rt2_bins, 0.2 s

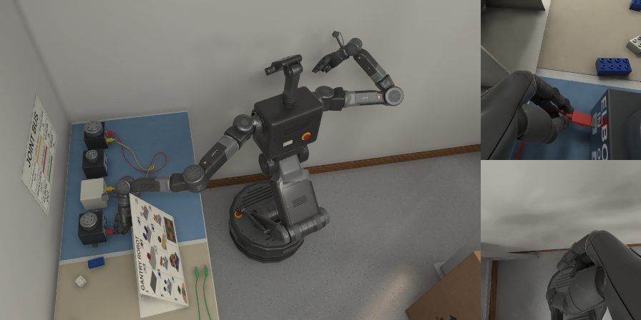R 195 -286 315, -3 84 -55, 73 -36 -58, 18, tips 15 24 125, 15 70 125, 7 44 74, -10 41 66, -21 39 59. L -75 894 36, 8 57 -82, 97 16 20, 0, tips 14 -45 122, 26 -55 126, 4 -48 122, -10 -40 58, -21 -40 53. Base. Camera -1041 828 1652, 53 -30 -79, -46 -89 3

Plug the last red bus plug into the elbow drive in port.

0 128 128 128 128 128 128 206 128 128 128 128 128 128 128 128 128 128 128 128 128 128 128 129 128 128 129 128 135 254 128 128 128 128 128 128 128 128 128 127 128 127 128 127 127 128 128 128
